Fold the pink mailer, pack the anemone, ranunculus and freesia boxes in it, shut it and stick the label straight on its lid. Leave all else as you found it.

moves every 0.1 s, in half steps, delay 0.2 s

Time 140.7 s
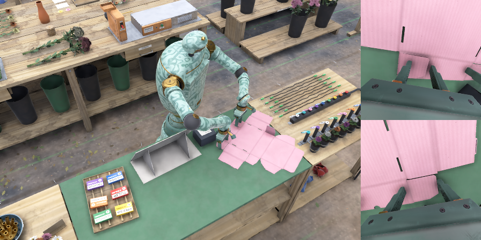C547 R566909575508600499443504418082e511816540 L595906617495598481442481421047e605859700

R512458515510500492500
R516446522514500491500
R527440533514498491500
R534442543513498489479
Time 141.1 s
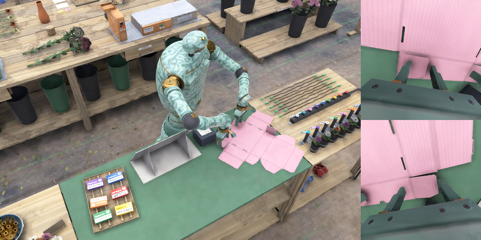C547 R567901577512599504443510419083e508813539 L596906617495598481442482421048e605858700

R543458557517498488500
R548480564519498487467
R547524562518498490500
R538556548
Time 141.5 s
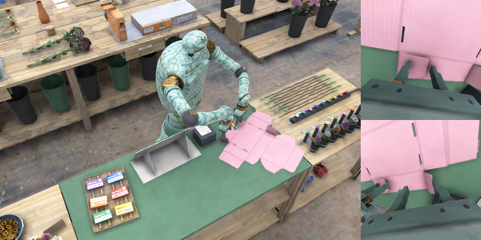C547 R574890587517598512445520419048e510810540 L596906618496598481442482421048e605858700

R521580522503500497500
R500484489501500497496 L503502497500500500500 B500500500
L503502497500500500500
hold
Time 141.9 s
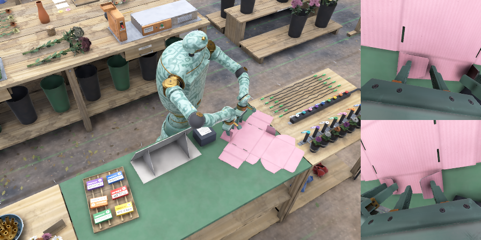C547 R578896592519597516445524420044e515815542 L596906618496598482442483420048e606858700

R499502503
hold
hold
R508510512 L498506501
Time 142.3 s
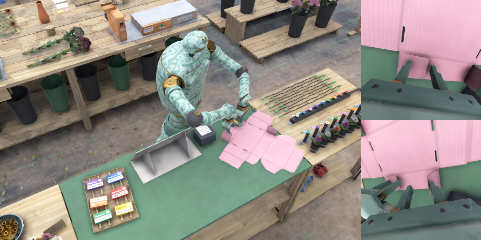C547 R578891592520597516446525420044e514812541 L597906618496598482442483420048e606858700

R519524523502502499500 L498510501
R523538528499502503500
R520544527495502504500
R513552519493500505500
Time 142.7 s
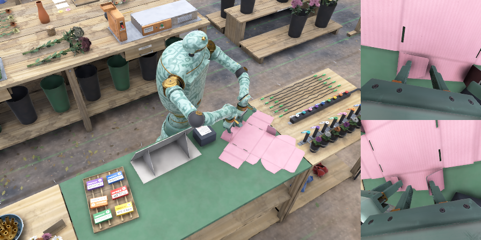C547 R581895596519597516445524420044e519815544 L597906618496598482442483420048e605858700

R505554509493500505500 L497510499
R499546496493500505500
R495536491
R495522491498500501500
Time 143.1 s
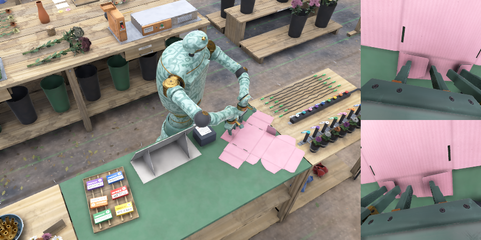C547 R583905598516598511444518419044e526820548 L597906618496598482442483420048e605858699

hold
hold
R490498484 L500490500499500503500
R486476473499500498510 L503470501496500501495
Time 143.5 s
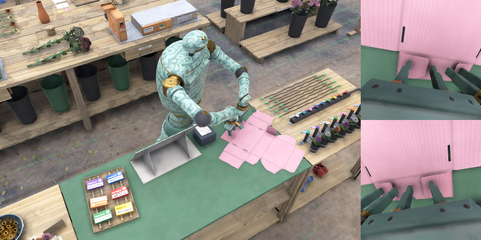C547 R583906598515598510444517419042e526820548 L597906618496598481442483421048e605858699

R496450459498500494500 L518450490495502498500
R512434449493500492516 L528444477495502491487
R532448435485502488500 L545462461495500485500
R550472425480502486505 L558486448493498481496
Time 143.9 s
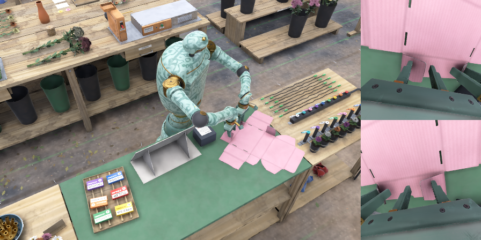C547 R582897590518598508444517419060e520814544 L600898615498598479441482422032e608854698

R553490415483502489500 L565502445494498483500
R550498412487500492505 L567506444493500486500
R544504410487502492500 L568510446492500488500
R542508409487502492505 L566512447492500488492
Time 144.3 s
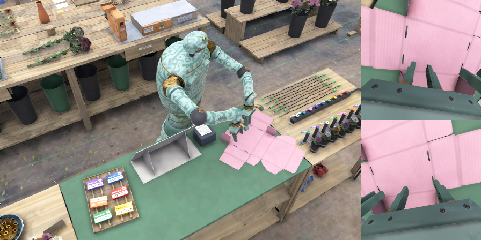C547 R592894573526597496444512418070e519811544 L613897604509596475439486422028e606851690

R542508409489502493500 L569512448492500488500
R540510409489502493505 L568512446492500488500
R539514414488502491500 L565512449492500490500
R538522423489500493500 L562512453492500490500
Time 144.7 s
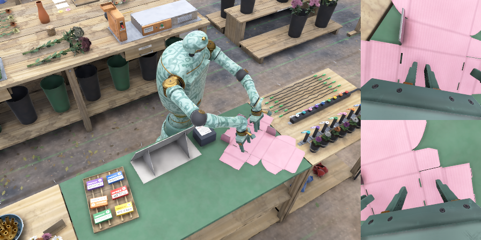C547 R601895553530595488444508418080e520814545 L627899593516594470438486423020e602849680

R529532451492500496500 L550508461493500492500
R519538481 L537506472495500493500
R508526499 L519502487
R503508501 L507498495
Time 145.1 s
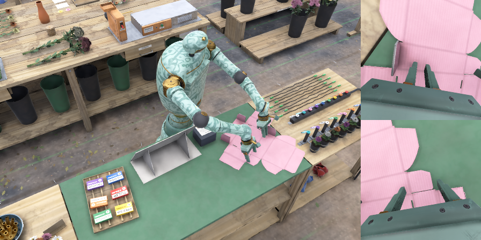C547 R608902542533593483444505418080e524820547 L638902585520592467437486423020e597845669

L500498500
hold
R501502502 L500502500
R502512499 L499510498499498498500
